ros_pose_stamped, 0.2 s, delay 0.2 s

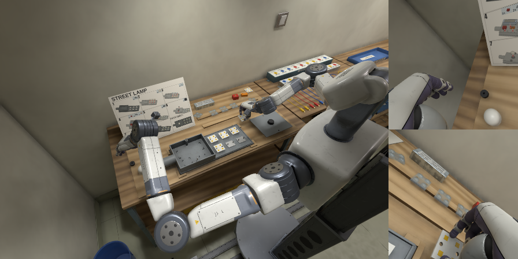R 508 -137 70, 17 -3 -99, 97 -20 17, 18, tips 15 24 124, 16 70 125, 7 44 64, -10 41 57, -22 41 52. L 542 512 202, 0 0 -100, -83 -55 0, 96, tips 15 12 123, 21 -106 124, 4 -106 125, -13 -107 122, -28 -104 102. Base. Camera -17 581 854, 57 -39 -72, -59 -80 -4
right_pose: {position: {x: 0.5084, y: -0.1371, z: 0.0696}, orientation: {x: 0.771, y: 0.631, z: 0.055, w: 0.064}}
right_gripper: {position: 0.0178}
right_thumb: {thumb_x: 0.0154, thumb_y: 0.0241, thumb_z: 0.1240}
right_index: {index_x: 0.0156, index_y: 0.0696, index_z: 0.1252}
right_middle: {middle_x: 0.0066, middle_y: 0.0442, middle_z: 0.0641}
right_ring: {ring_x: -0.0101, ring_y: 0.0410, ring_z: 0.0575}
right_little: {little_x: -0.0216, little_y: 0.0409, little_z: 0.0522}
left_pose: {position: {x: 0.5423, y: 0.5122, z: 0.2019}, orientation: {x: -0.881, y: 0.474, z: -0.001, w: 0.002}}
left_gripper: {position: 0.0960}
left_thumb: {thumb_x: 0.0150, thumb_y: 0.0120, thumb_z: 0.1231}
left_index: {index_x: 0.0211, index_y: -0.1056, index_z: 0.1242}
left_middle: {middle_x: 0.0040, middle_y: -0.1062, middle_z: 0.1253}
left_ring: {ring_x: -0.0126, ring_y: -0.1069, ring_z: 0.1215}
left_little: {little_x: -0.0282, little_y: -0.1044, little_z: 0.1022}
base: {forward: 0.0000, left: 0.0000, turn_left: 0.000}

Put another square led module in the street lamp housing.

right_pose: {position: {x: 0.4594, y: -0.0335, z: 0.0784}, orientation: {x: 0.774, y: 0.632, z: 0.032, w: 0.023}}
right_gripper: {position: 0.0032}
right_thumb: {thumb_x: 0.0164, thumb_y: 0.0401, thumb_z: 0.1200}
right_index: {index_x: 0.0174, index_y: 0.0538, index_z: 0.1211}
right_middle: {middle_x: 0.0066, middle_y: 0.0450, middle_z: 0.0633}
right_ring: {ring_x: -0.0107, ring_y: 0.0425, ring_z: 0.0558}
right_little: {little_x: -0.0214, little_y: 0.0415, little_z: 0.0511}
left_pose: {position: {x: 0.5430, y: 0.5123, z: 0.2017}, orientation: {x: -0.881, y: 0.474, z: -0.001, w: 0.001}}
base: {forward: 0.0000, left: 0.0001, turn_left: 0.000}
